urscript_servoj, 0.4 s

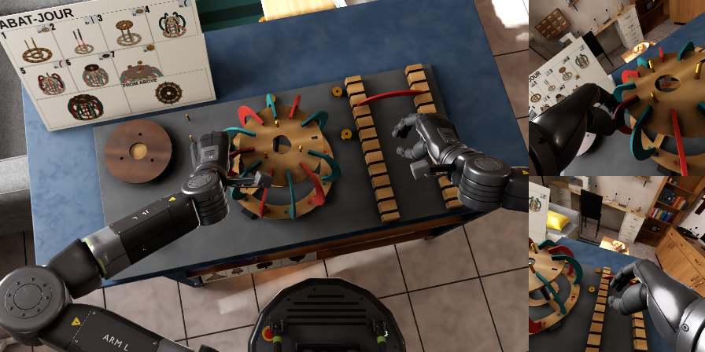R joints 99 45 -104 124 44 -59 102, 469 -75 221, 13 35 -93, 99 -2 13, 16, tips 15 31 124, 24 62 126, 6 62 126, -10 40 66, -21 39 60. L joints 107 69 -123 125 38 -53 89, 458 274 156, 13 -13 -98, -98 -16 -11, 3, tips 15 -37 125, 23 -56 126, 7 -54 126, -10 -43 56, -22 -42 51. Torso joints 324. Base. Camera 138 190 1165, 27 1 -96, 0 -100 -1
servoj([1.7337, 0.7904, -1.8078, 2.1632, 0.7593, -1.0349, 1.7803]) # right
rq_move(213) # right
set_thumb([0.015, 0.031, 0.124]) # right
set_index([0.024, 0.062, 0.126]) # right
set_middle([0.006, 0.062, 0.126]) # right
set_ring([-0.010, 0.040, 0.066]) # right
set_little([-0.021, 0.039, 0.060]) # right
servoj([1.8604, 1.1994, -2.1384, 2.1819, 0.6707, -0.9261, 1.5598]) # left
rq_move(247) # left
set_thumb([0.015, -0.037, 0.125]) # left
set_index([0.023, -0.056, 0.126]) # left
set_middle([0.007, -0.054, 0.126]) # left
set_ring([-0.010, -0.043, 0.056]) # left
set_little([-0.022, -0.042, 0.051]) # left
set_torso([0.324])
set_base([0.000, 0.000, 0.0000])

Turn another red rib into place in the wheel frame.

set_little([-0.021, 0.039, 0.059]) # right
servoj([1.8586, 1.1984, -2.1388, 2.1810, 0.6688, -0.9256, 1.5616]) # left
rq_move(213) # left
set_thumb([0.015, -0.031, 0.125]) # left
set_index([0.023, -0.063, 0.126]) # left
set_middle([0.007, -0.063, 0.125]) # left
set_ring([-0.010, -0.042, 0.057]) # left
set_little([-0.022, -0.041, 0.053]) # left
set_base([0.000, 0.000, 0.0004])
